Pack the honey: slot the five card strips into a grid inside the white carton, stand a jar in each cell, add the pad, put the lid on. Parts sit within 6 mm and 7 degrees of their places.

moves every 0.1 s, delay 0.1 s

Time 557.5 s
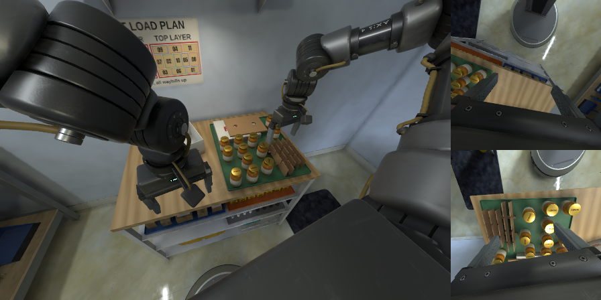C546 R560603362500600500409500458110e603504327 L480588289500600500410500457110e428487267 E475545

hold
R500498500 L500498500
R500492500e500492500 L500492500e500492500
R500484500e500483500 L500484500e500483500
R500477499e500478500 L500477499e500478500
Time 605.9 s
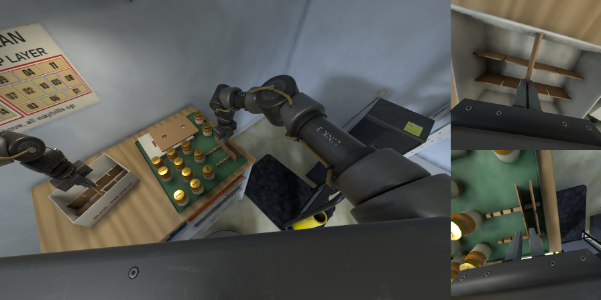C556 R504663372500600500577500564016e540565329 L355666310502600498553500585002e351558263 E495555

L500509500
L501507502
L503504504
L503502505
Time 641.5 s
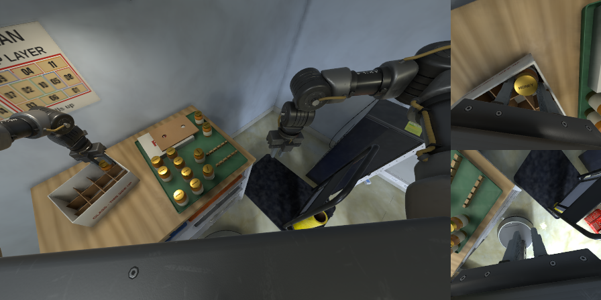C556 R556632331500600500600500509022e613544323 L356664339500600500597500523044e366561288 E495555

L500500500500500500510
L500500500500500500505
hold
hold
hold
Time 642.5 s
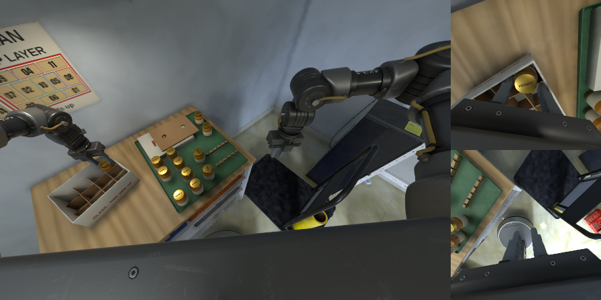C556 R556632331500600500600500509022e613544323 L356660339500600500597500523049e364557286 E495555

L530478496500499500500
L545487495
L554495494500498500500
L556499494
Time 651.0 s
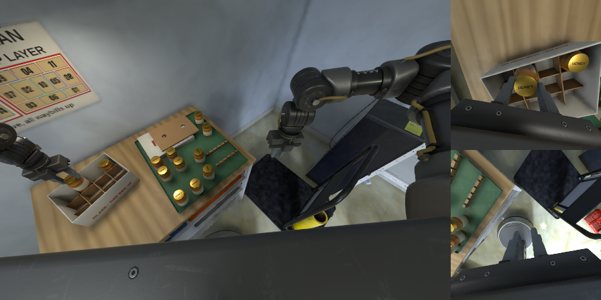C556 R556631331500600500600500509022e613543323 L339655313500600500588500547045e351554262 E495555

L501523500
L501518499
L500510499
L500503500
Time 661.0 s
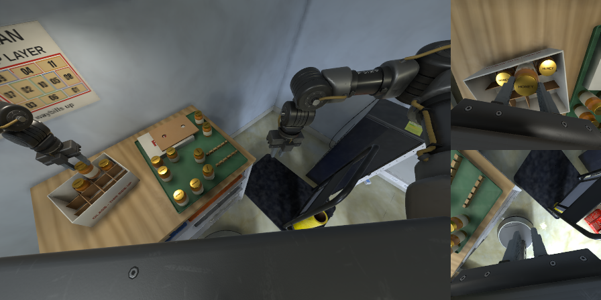C556 R556632331500600500600500509022e613544323 L348649326500600500588500547045e355551272 E495555

L500524499
L501524500
L501522500
L500517500
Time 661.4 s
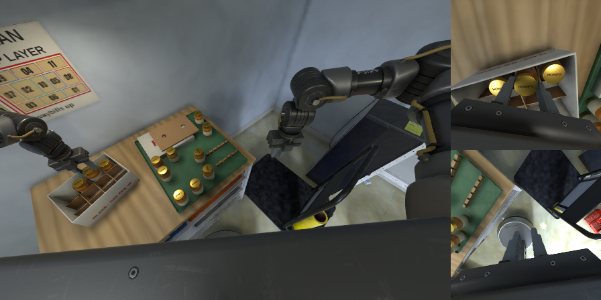C556 R556632331500600500600500509022e613544323 L348660326500600500588500547045e356557274 E495555

L500510500
L501504500
hold
hold
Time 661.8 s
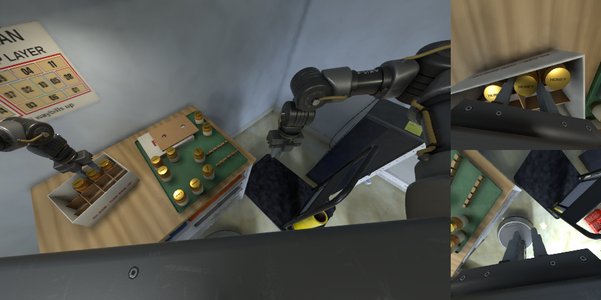C556 R556632331500600500600500509022e613544323 L347664327500600500588500547045e357560276 E495555

hold
L500499500
hold
hold
hold
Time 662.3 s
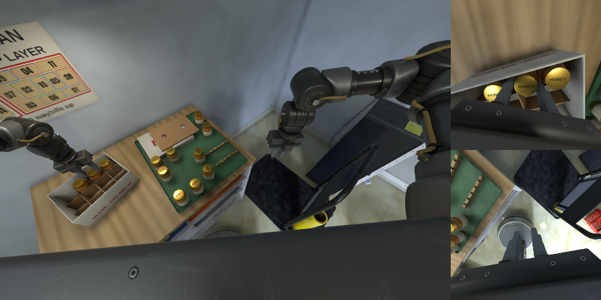C556 R556632331500600500600500509022e613544323 L348664326500600500588500547045e357560276 E495555

L500500500500500500510
L500500500500500500508
hold
hold
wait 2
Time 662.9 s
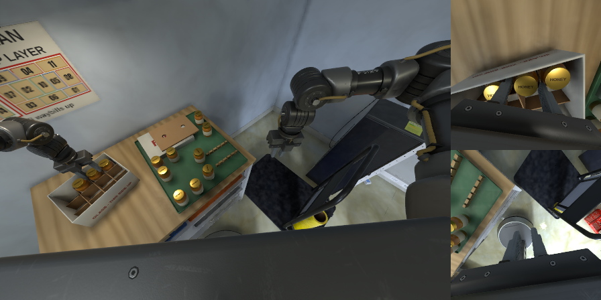C556 R556632331500600500600500509022e613544323 L347664326500600500588500547053e357560276 E495555

L500492499
L501484499
L505476498
L512472497500501500509
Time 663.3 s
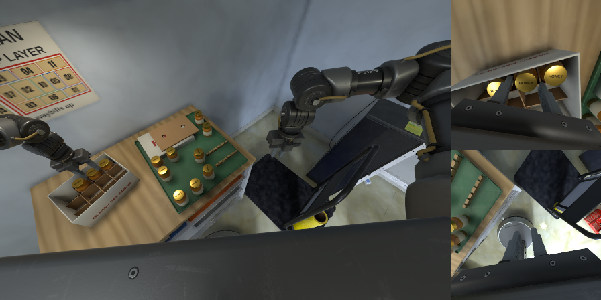C556 R556632331500600500600500509022e613544323 L348658326500600500588500547053e356557274 E495555

L527477493500502500500
L541487489500503500500
L549495488500504500500
L553499487499504500500
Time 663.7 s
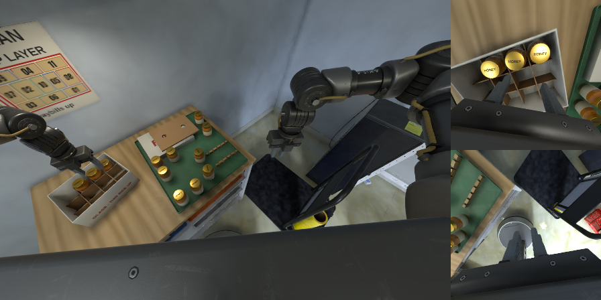C556 R556632331500600500600500509022e613544323 L364651322499600501590500543062e354553269 E495555

Re499500500 L554501486499503499500e503498507
L554501486499503499500
L554501487500504499500
L554502486500504500500
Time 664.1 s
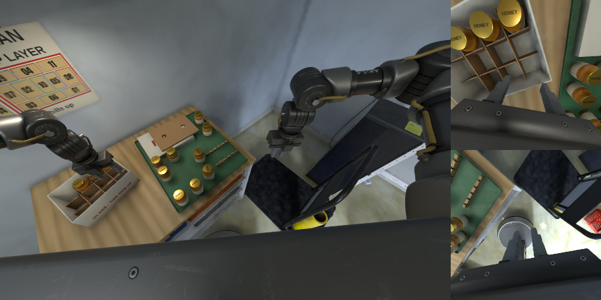C556 R556632331500600500600500509022e613544323 L384652317500600500592500539062e355553272 E495555

L554502486500504500500
L553501487499504499500
L554501487499504499500e522502532
L554501487500504500500e526503535
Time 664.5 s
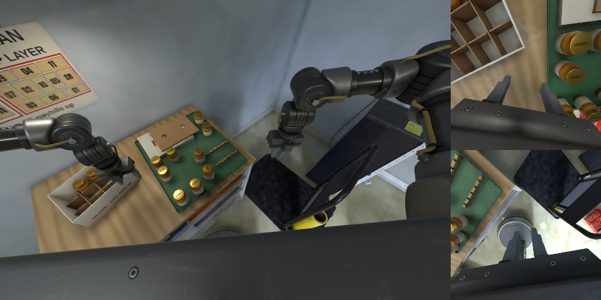C556 R556632331500600500600500509022e613544323 L410653311500600500594500533062e363555285 E495555

L553501486500504500500e530505536
L553502486500504499500e536505537
L554501487500504499500e541506538
L553501487499504500500e548508538
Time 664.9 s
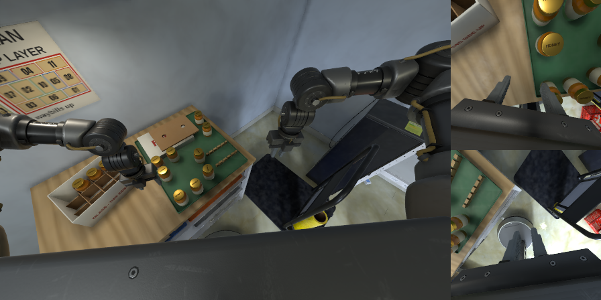C556 R556632331500600500600500509022e613544323 L433653305500600501596500528062e379557301 E495555

L550501487499503500500e548508534
L545501488500503500500e546506529
L533500491e536504520
L521501494500502500500e525503512
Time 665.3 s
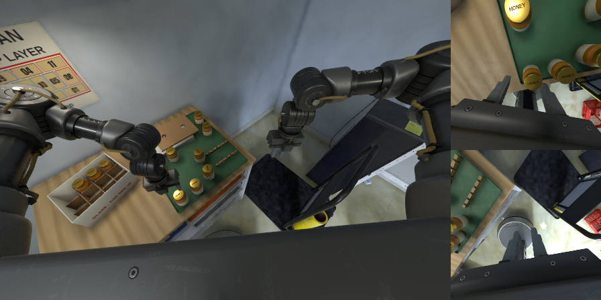C556 R556632331500600500600500509022e612543323 L450653300500600500597500524062e394559312 E495555

L511500497
hold
L500500500
hold
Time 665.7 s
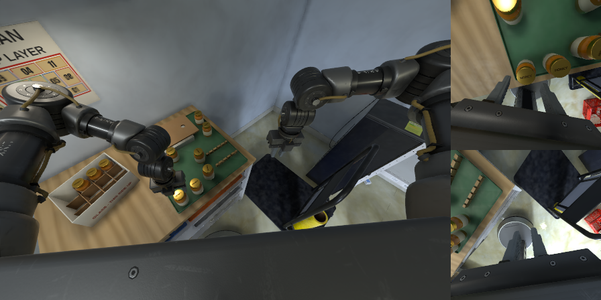C556 R556632331500600500600500509022e613543323 L454653300500600500597500522062e402560315 E495555

hold
hold
L500505500
L500512500
L500518500
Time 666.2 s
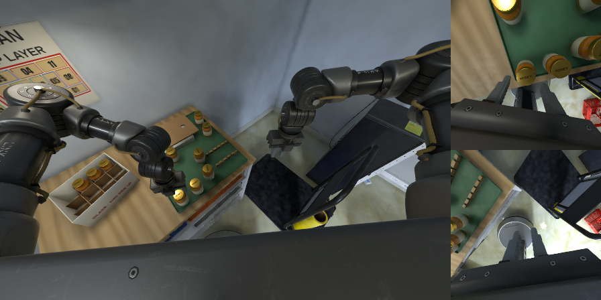C556 R556632331500600500600500509022e613543323 L454655300500600500597500523062e401561315 E495555

L499521500
L499519500
L500514500
L501507500
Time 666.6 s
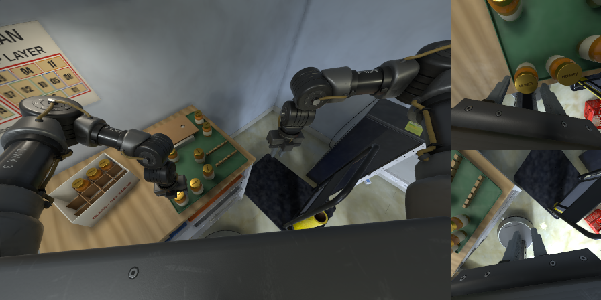C556 R556632331500600500600500509022e613544323 L454663300500600500597500522062e401568314 E495555

hold
hold
L500500500500500500472
hold
hold
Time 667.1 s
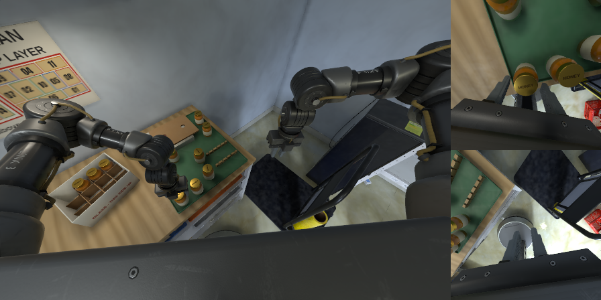C556 R556632331500600500600500509022e613544323 L454664300500600500597500522051e401570314 E495555

hold
hold
hold
L500491500
L500481500
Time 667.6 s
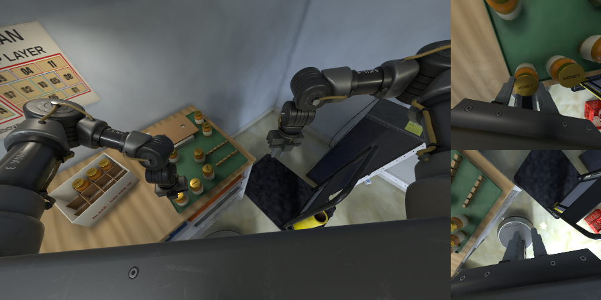C556 R556632331500600500600500509022e613544323 L454664299500600500597500523045e401569314 E495555

L500467500e500469505
L499455500e503448507
Re499499500 L495450500e498443502
L487453500e487450493
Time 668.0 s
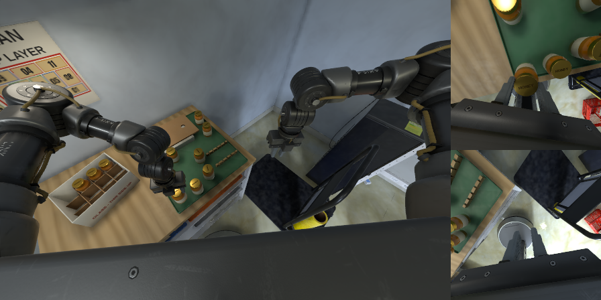C556 R556632331500600499600500509022e613544323 L454649300500600500597500522045e401551315 E495555

L471464499e466465481
L457476500e450479470
L447488500e442490461
L444495500e442497455
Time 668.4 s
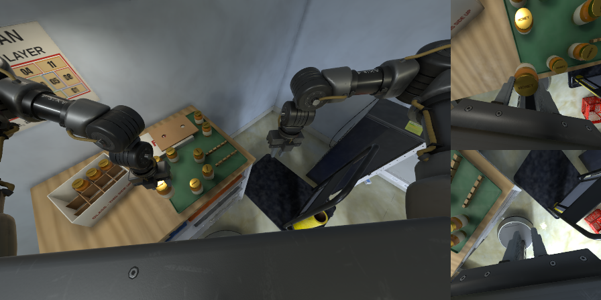C556 R556632331500600500600500509022e612543323 L440635300500600500597500522045e382540304 E495555

L444499500e444502450
L445499500e452504448
L445499500e458503447
L444499500e462504445
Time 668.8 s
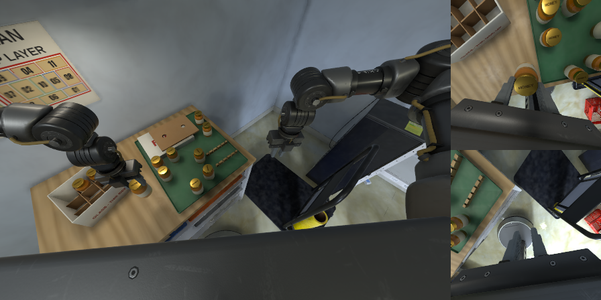C556 R556632331500600500600500509022e613543323 L419635300500600500597500522045e366541287 E495555

L445499499e470505448
L444499500e475506450
L444499500e480507453
L445499500e486507460
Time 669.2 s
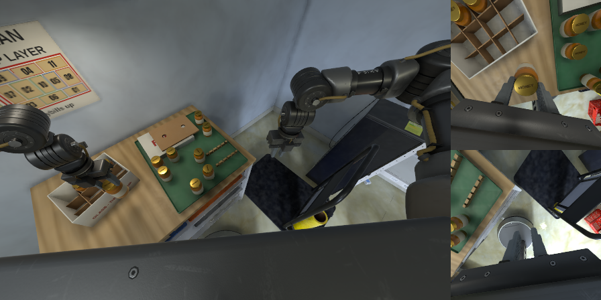C556 R556632331500600500600500509022e613543323 L395635300500600500597500523045e352544264 E495555

L446499500e489507465
L445498501e491506469
L445499500e494506475
L444499501e496503481
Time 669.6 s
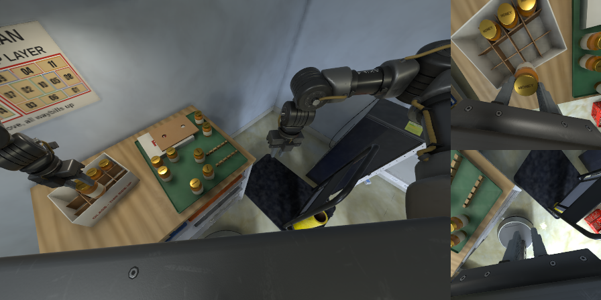C556 R556632331500600500600500509022e613543323 L369635300501600500597499523045e346548246 E495555

L445499501e497503487
L446498501e499504494
L448498501
L453499501
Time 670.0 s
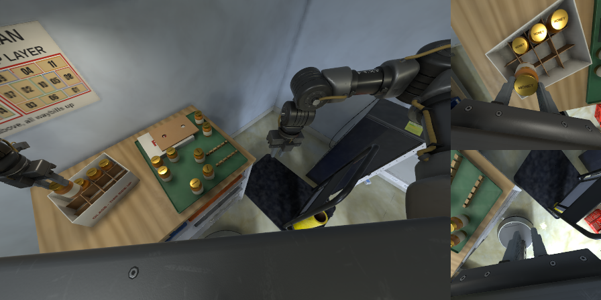C556 R556632331500600500600500509022e613543323 L345635299501600500597499523045e346549242 E495555

L464498501
L476498501
L489498502
hold
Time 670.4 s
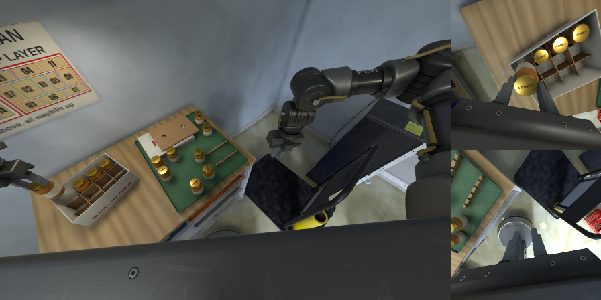C556 R556632331500600500600500509022e613543323 L332635299500600500597500523045e346549243 E495555

L501498501
hold
hold
hold
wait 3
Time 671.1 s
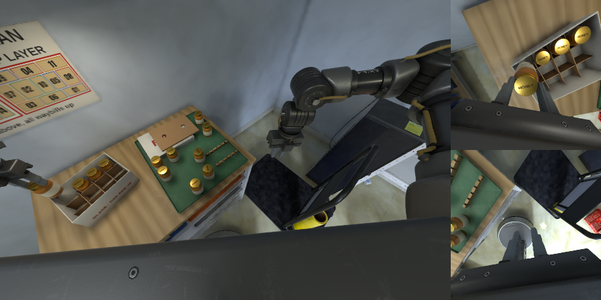C556 R556632331500600500600500509022e613543323 L331635300500600500597500522045e346549244 E495555

L501506500
L501514500
L501522499
L500527499
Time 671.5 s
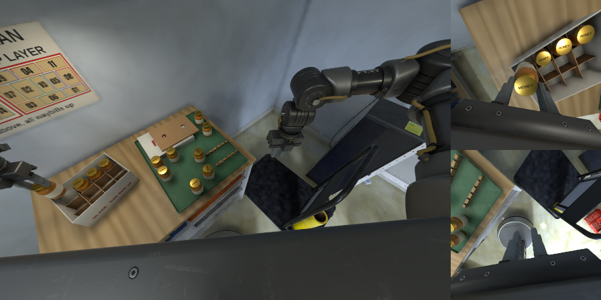C556 R556632331500600500600500509022e613543323 L331640300500600500597500523045e346550245 E495555

L500528499
L501525500
L502524500
L502524500
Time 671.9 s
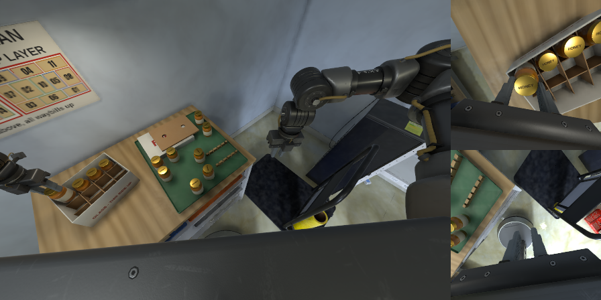C556 R556632331500600500600500509022e613543323 L331652300500600500597500523045e347553248 E495555

L502524500
L501522500
L501517500
L501510500
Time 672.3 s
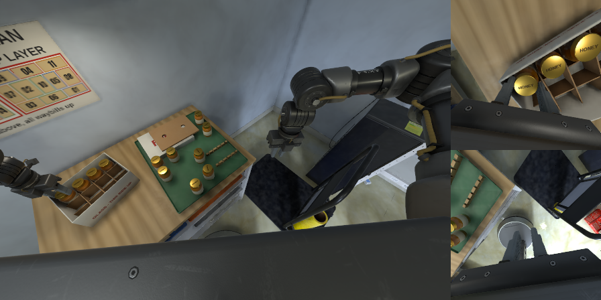C556 R556632331500600500600500509022e613543323 L332662300500600500597500523045e347557251 E495555

L500504500
hold
hold
hold
